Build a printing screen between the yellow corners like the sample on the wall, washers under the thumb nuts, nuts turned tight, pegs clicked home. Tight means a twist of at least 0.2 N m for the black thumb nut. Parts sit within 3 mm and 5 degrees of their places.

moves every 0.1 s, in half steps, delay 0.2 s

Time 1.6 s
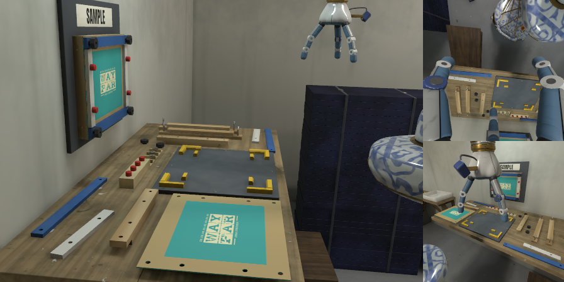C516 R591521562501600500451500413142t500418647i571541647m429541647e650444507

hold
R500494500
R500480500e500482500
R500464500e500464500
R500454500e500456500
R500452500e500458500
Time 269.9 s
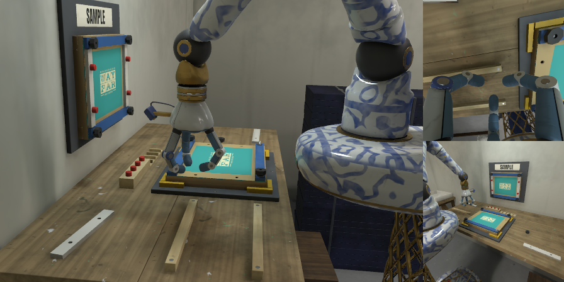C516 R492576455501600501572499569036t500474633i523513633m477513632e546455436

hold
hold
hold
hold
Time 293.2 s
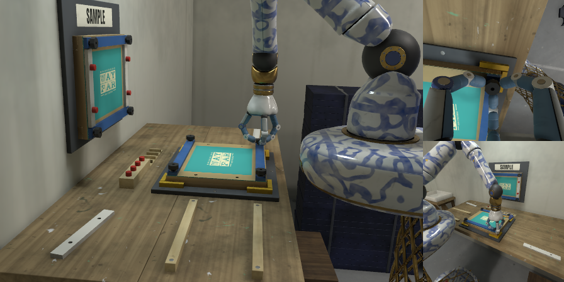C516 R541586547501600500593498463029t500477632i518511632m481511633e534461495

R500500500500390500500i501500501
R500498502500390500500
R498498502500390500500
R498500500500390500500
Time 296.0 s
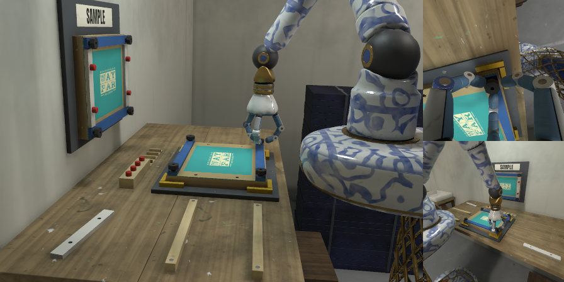C516 R541586546501600499571499429030t500477632i520511633m480511633e582455528

R500500500500462500500
hold
hold
hold
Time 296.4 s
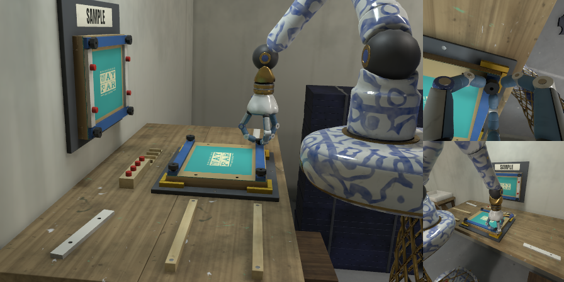C516 R541586547501600499593499464030t500477633i520511633m480511633e589459532

R500500500500502500500t500503500i497499500m503498500e509504504
R500500500500506500500t500505500i495498500m505497500e514508507
R502500500500512500500t500505500e514506507
R502498500500524500500t500499500i495497500m501500500
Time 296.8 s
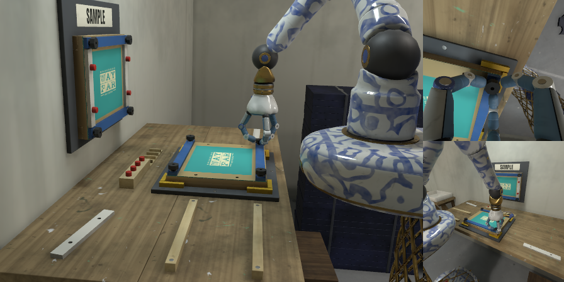C516 R540586546501600499593499463027t500478633i519511633m481511633e589460533

R502500500500548500500t500500499i499499499m502499499
R500500500500572500500t500504497i495497496m506496496
R498500498500594500500t500508496i492496494m510493493
R498500498500608500500t500510495i488495492m512491491
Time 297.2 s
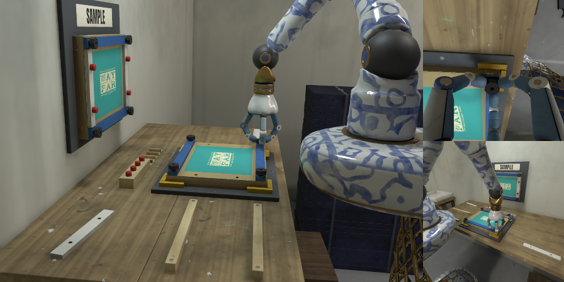C516 R541586546501600499579499439024t500478633i516508633m483511633e590460533

R500498498500614500500
R500498498500614500500
R498500500500614500500
R498500500500616500500
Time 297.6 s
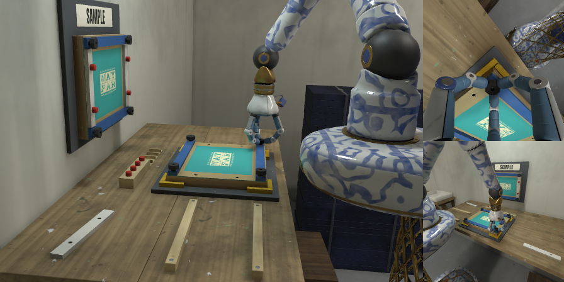C516 R540586546500600498510498401021t500480632i515508632m485510632e583456529

R498498500500616500500
R498498500500614500500
R498500500500614500500
R500500500500614500500
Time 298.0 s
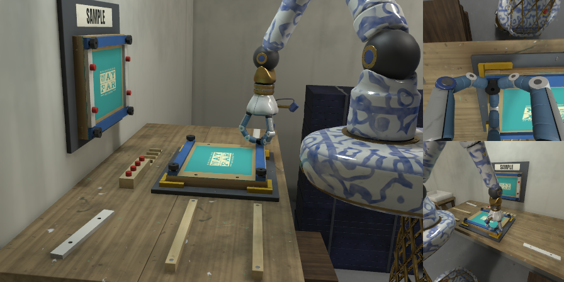C516 R540586546499600499430499429021t500480632i515508632m485510632e575453523

R500500502500614500500
R500500502500616500500i488496493m510490492
R500500502500616500500
R500500502500614500500
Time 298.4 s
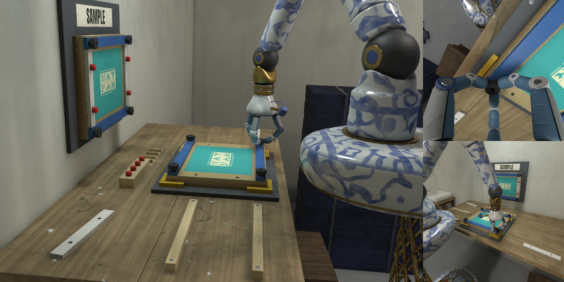C516 R540586547500600500400500508021t500481632i515508632m485510632e568452518

R500500502500614500500
R502500502500614500500
R502500502500614500500
R502500502500614500500
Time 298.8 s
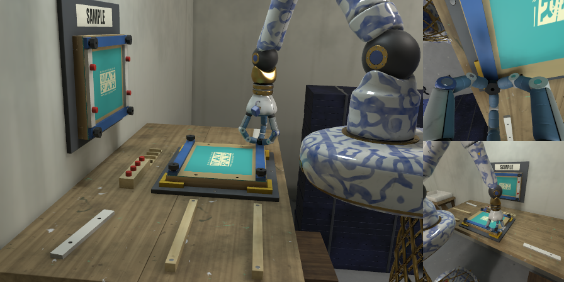C516 R540586547501600500442500582021t500480632i515508632m484510633e561451514

R502500502500616500500
R502500502500616500500
R502500500502614500500e475504481
R502500500502614500500
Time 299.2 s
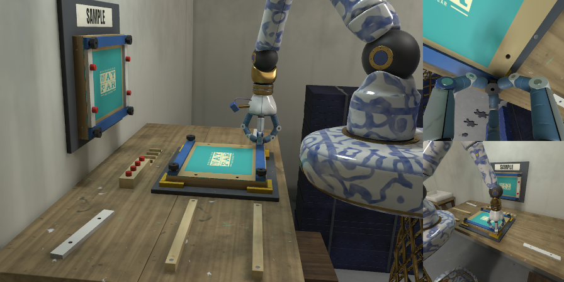C516 R540586547501600500526500597021t500480632i515508632m484510633e554452509

R502500500500614500500
R502500498500614500500
R502500498500614500500
R502500498500614500500
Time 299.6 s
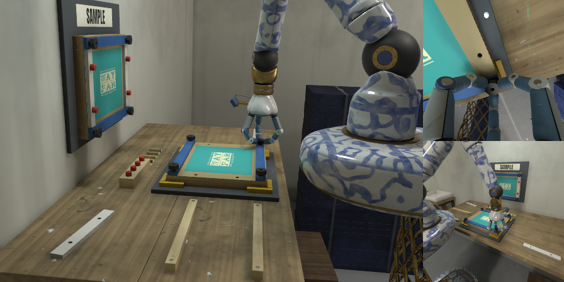C516 R541586547501600500590499543021t500480632i515508632m484510633e548454505

R500500498500616500500
R500500498500616500500t500508495i488497493m510489492
R500500498500614498500
R500500498500614498500e459528466
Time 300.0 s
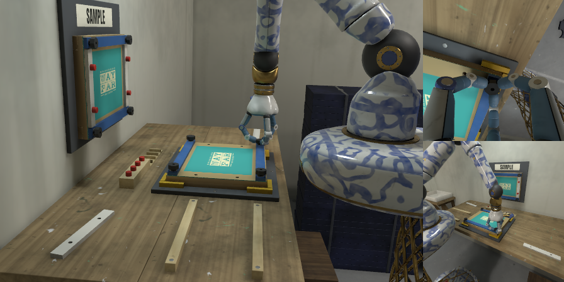C516 R541586547501600499590499457021t500480632i515508632m484510633e541457500

R500502498502614500500
R498500498502612500500
R498500498500594500500
R500500500498570500500
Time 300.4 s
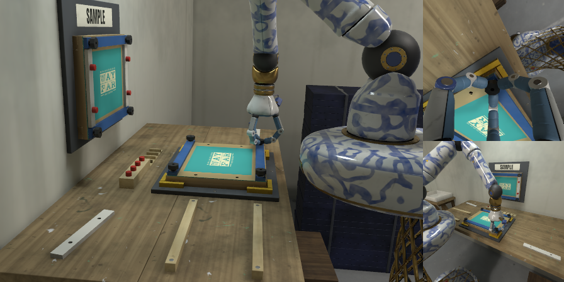C516 R541586547501600500526500404021t500480632i514508632m484509633e533462493

R500500500500538500500
Rt500507496i491498495m509491493
Rt500505497i492499496m507492494
Rt500506496i491498495m509491493
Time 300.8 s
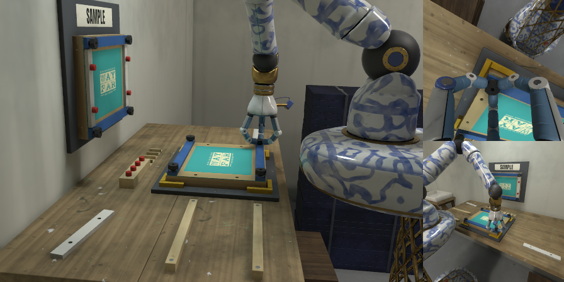C516 R541586547501600500483500401021t500480632i514508632m483509633e529465490

Rt500505497i493498496m507493495
R500500500500494500500t500502499i498499499m503498499
R500500500500482500500t500499500i501500500m500501500
R500500500498460500500t500499500i501501500m499501500
R500500500498438500500t500498500i502501500m499501500
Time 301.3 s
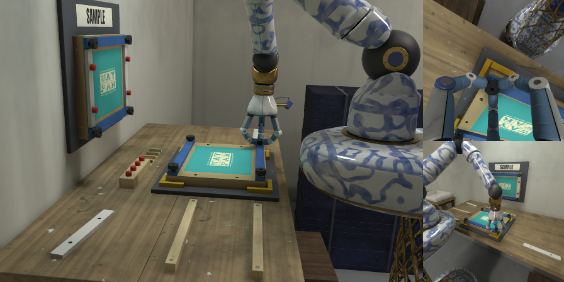C516 R541586547501600500487500401022t500480632i514508632m483509633e529465490

R500500502500416500500t500498500i502501500m498501500
R502500502502398500500t500498500i502501500
R502500500500392500500t500499500
R500498500500390500500i502501500m499501500
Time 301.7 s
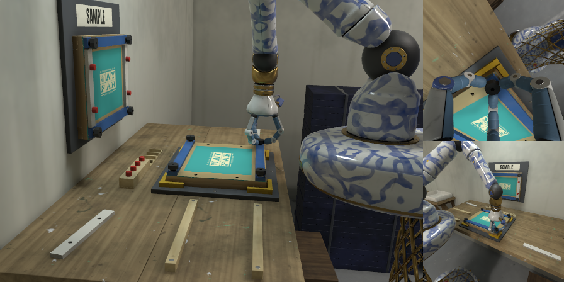C516 R541586547501600499539499408027t500477632i517510632m481510633e533463493

R500498502500390500500t500501500i502501500
R500500502500390500500
R498500502500390500500m500500499
R500500500500390500500i501500500
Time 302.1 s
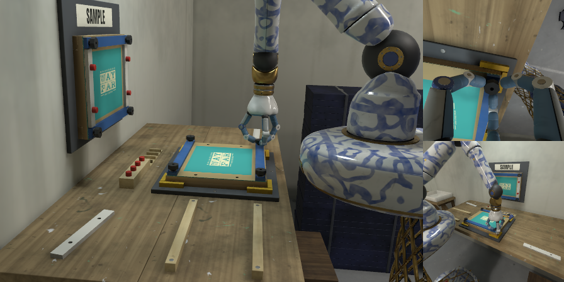C516 R541586547501600499594499467029t500477632i519511632m480511633e539458498

R500498500500392500500
R500498500500392500500
R498500500500390500500
R500500500500390500500
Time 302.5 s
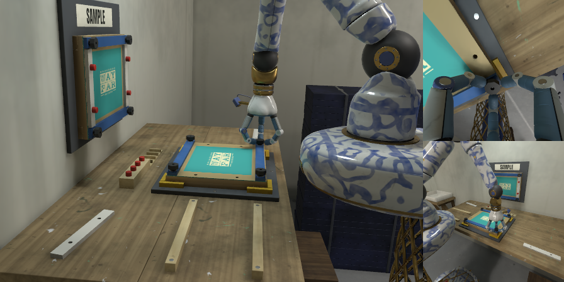C516 R541586547502600500592498538029t500477632i519511632m480511632e545455503

R500498500500392500500
R498498500498392500500
R498500500498390500500
R500500500500390500500
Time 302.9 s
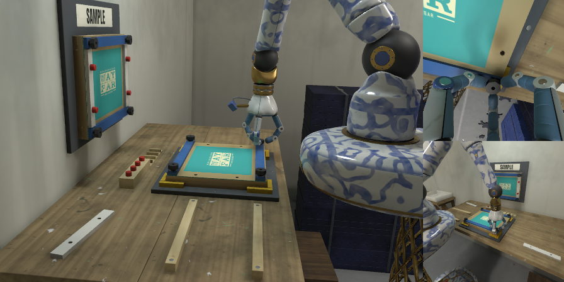C516 R541586547501600501524499597029t500477632i520511632m480511632e552453507

R500500500500392500500
R500500498500392500500
R500500500500390500500
R500498498500390500500
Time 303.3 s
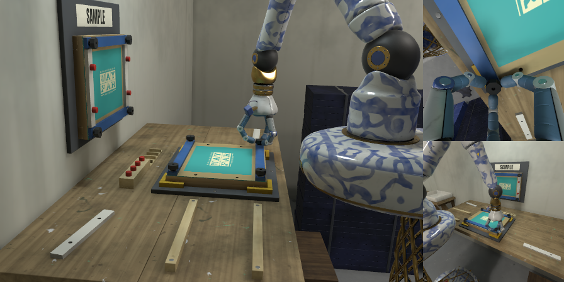C516 R540586547501600500453500588029t500477632i520511632m480511632e558452512

R500498498500392500500
R502500498500392500500
R502502500500392500500
R502500500500392500500
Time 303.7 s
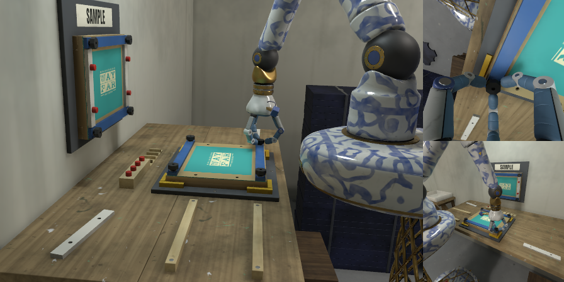C516 R540586547500600500403500524029t500477632i520511632m480511632e565451516

R500500498500390498500
R502500498500390498500
R500498500500392500500
R502498500500392500500
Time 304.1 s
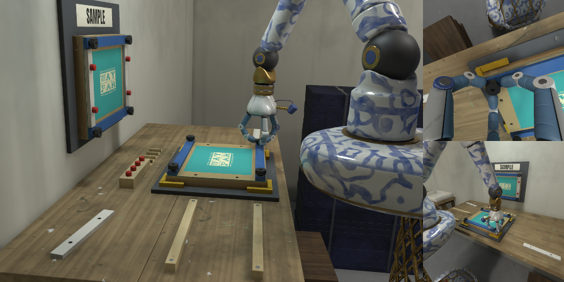C516 R540586546500600499423500436029t500477632i520511632m480511632e571452521

R502500500500390500500
R502500502500390500500
R500500502500392500500
R500500500500394500500
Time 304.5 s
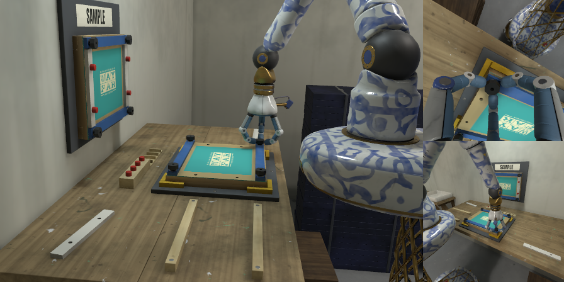C516 R540586546500600499496499400029t500477632i520511632m480511632e578454525

R500500500500410500500
R502500500500432500500
R500500500500464500500
R500500500
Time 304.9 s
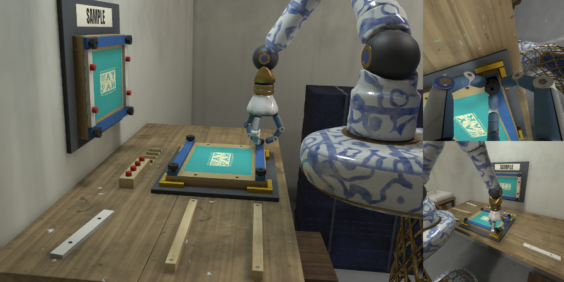C516 R540586546500600499564499423029t500477633i520511632m480511632e585457530

hold
R500500500498500500500
hold
R500498500500500500500
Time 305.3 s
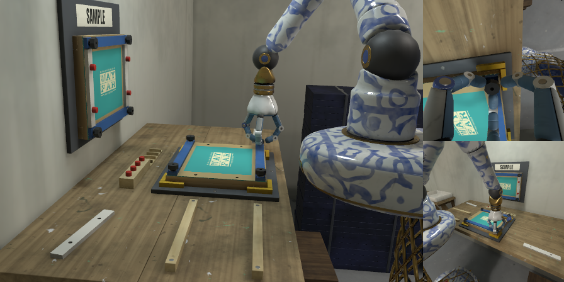C516 R540586546500600499571499430030t500477633i520511632m480511632e586458531

Rt500503500i498499500m502499500
R500500500500502500500t500505500i496498500m504498500
R500500500500506500500t500501500i496498500m504498500
R502500500500512500500t500499500i496498500m502499500
